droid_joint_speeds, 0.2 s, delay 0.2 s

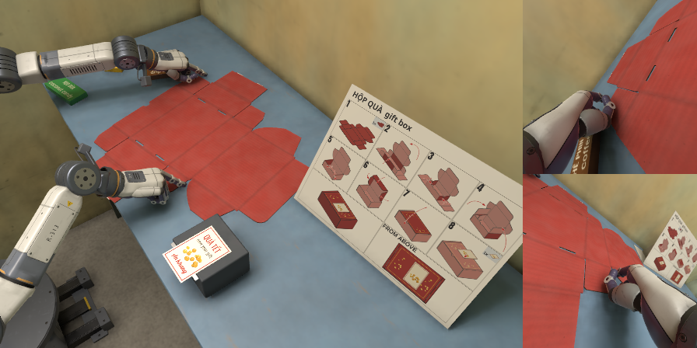R joints 36 37 -36 103 20 -70 41, 635 -227 795, 21 0 -98, 98 -2 21, 0, tips 38 83 86, 21 111 122, 5 40 64, -10 37 59, -21 38 54. L joints 65 3 -31 31 7 -41 13, 855 184 791, 29 18 -94, -95 12 -28, 0, tips 38 -83 86, 21 -112 121, 6 -40 64, -10 -38 59, -21 -38 55. Torso joints 588. Camera 572 -894 1604, 30 58 -76, 89 -46 -1

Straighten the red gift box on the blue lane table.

[-0.11, 0.12, 0.07, 0.12, 0.08, 0.08, -0.01, 1.00, 0.000, 0.000, 0.000, 0.006, 0.008, -0.004, 0.000, 0.000, 0.000, 0.000, 0.000, 0.000, 0.000, 0.000, 0.000, -0.47, 0.28, 0.03, 1.06, -0.01, -0.54, 0.08, 1.00, 0.000, 0.000, 0.000, 0.003, 0.019, 0.007, 0.000, 0.000, 0.000, 0.000, 0.000, 0.000, 0.000, 0.000, 0.000, 0.000]
